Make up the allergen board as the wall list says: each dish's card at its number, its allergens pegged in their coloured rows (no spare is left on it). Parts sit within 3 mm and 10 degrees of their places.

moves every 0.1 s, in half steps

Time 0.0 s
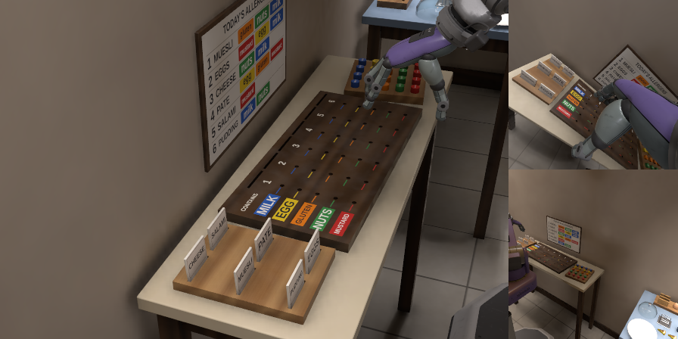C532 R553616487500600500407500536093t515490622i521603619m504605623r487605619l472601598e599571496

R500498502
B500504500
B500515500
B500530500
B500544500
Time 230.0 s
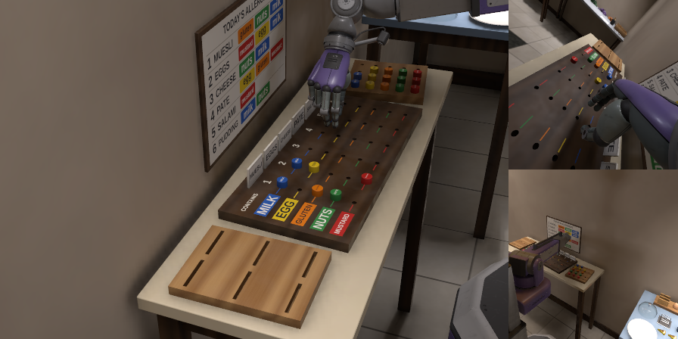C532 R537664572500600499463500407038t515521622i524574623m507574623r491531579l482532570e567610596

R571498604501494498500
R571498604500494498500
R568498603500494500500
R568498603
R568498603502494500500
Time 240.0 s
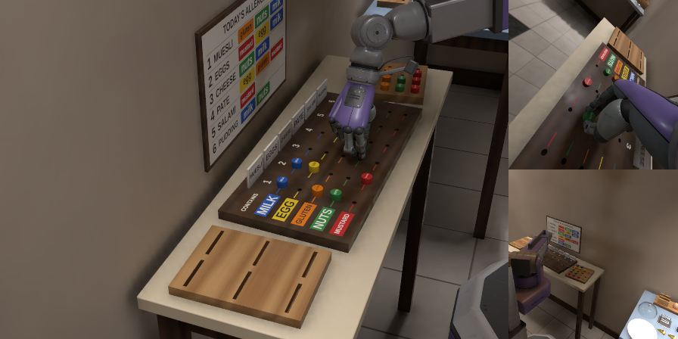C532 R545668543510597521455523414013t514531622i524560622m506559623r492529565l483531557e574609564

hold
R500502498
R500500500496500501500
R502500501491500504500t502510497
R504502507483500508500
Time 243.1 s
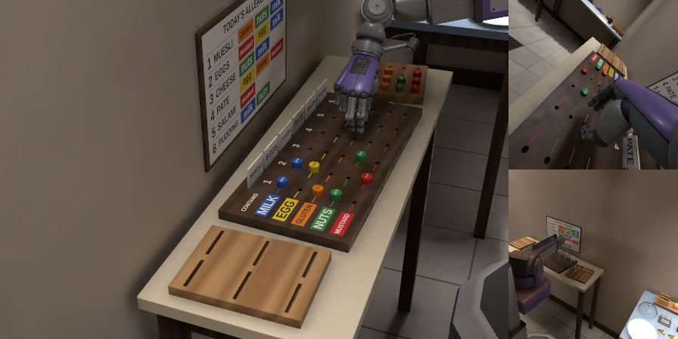C532 R548664566500600498458498409038t515521622i524574623m507574623r491531578l482532569e582609593

R516498626502490500500
R516500626502492500500
R514500626502492500500
R515500628502492500500
R515500628502490500500
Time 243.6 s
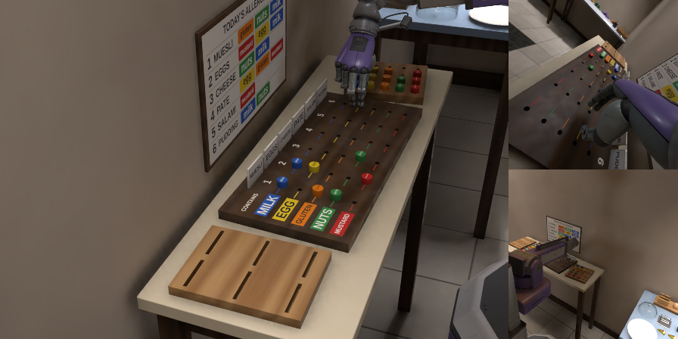C532 R552664596499600499465499407038t515521622i524574623m507574623r491531579l482532570e582609617

R514500626502490500500
R514498626502490500500
R514498626502490500500
R515498620502492500500
R513502612502492500500
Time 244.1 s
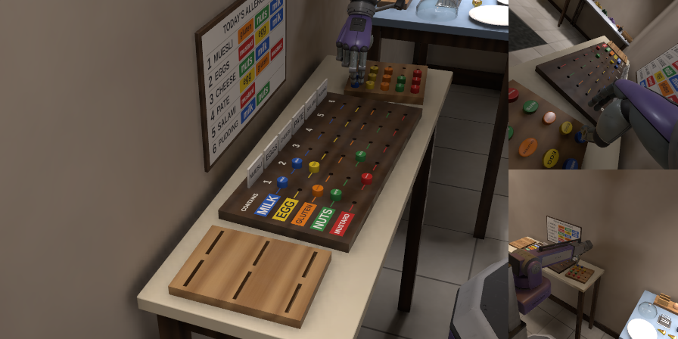C532 R555664625499600499472499404038t515521622i524574623m507574623r491531579l482532570e582610642

R511506594
R507512572501494498500
R507514544
R504514524502498500500
hold
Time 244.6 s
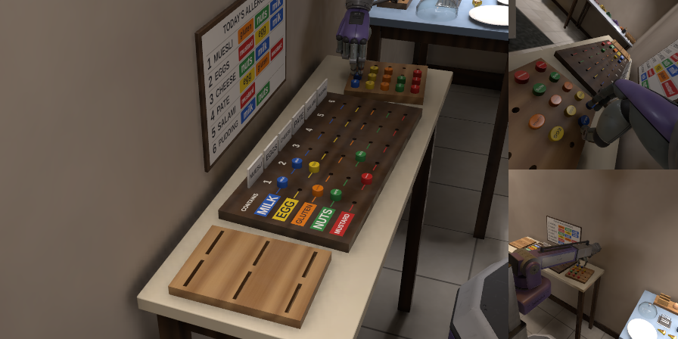C532 R557667640500600499476499403038t515521622i524574623m507574623r491531579l482532570e581612656

hold
R502500500
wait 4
R502502501t500504500i500498500m500496500
R502508501t500505500i500496500m500495500
R502516501t500505500m500495500
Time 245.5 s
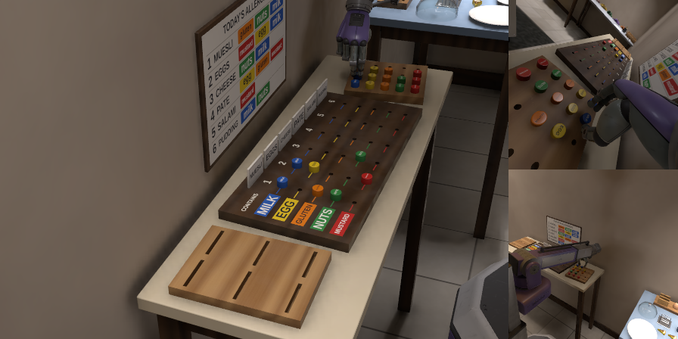C532 R557668641500600500475500403033t515524622i524572623m507571623r491531579l482532570e581613656

R502520501t500505500i500496500m500495500
R502516500t500504500i500496500m500495500
R502510500t500504500i500496500m500495500
Rt500504500i500496500m500495500
Rt500504500i500496500m500495500
